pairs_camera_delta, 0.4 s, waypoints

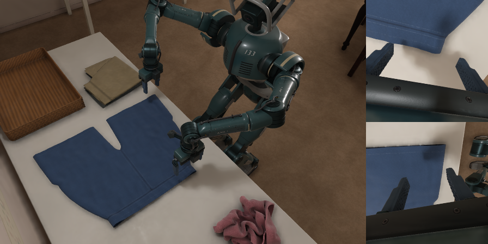R -151 -167 1430, -6 65 76, 67 -54 51, 65. L 20 170 1200, -2 64 77, 78 -47 41, 110. Base. Camera 1886, 2 -64 -77

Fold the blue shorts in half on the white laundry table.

R: position x=-9 y=+12 z=+26 rotation rx=-0.3 ry=+7.5 rz=+6.0 | L: position x=+0 y=+0 z=-1 | base forward=+0 left=+0 turn_left=+0.0
